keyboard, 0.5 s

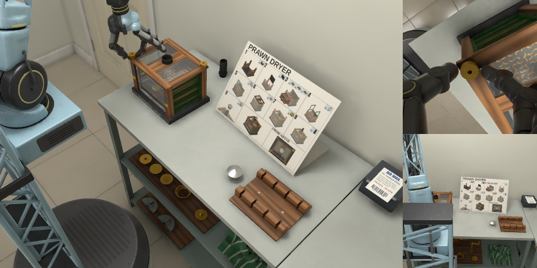R -269 865 1209, 7 100 1, 98 -7 18, 32, tips 0 -29 176, 30 116 164, 0 26 178, -30 122 159. Camera 1066, 0 74 67, 100 0 0

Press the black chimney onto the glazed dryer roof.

> d20 r33 w5 i4 e2 l2 z9 thumb 0 -5 0 index 0 3 -4 middle 0 6 0 ring 0 1 0
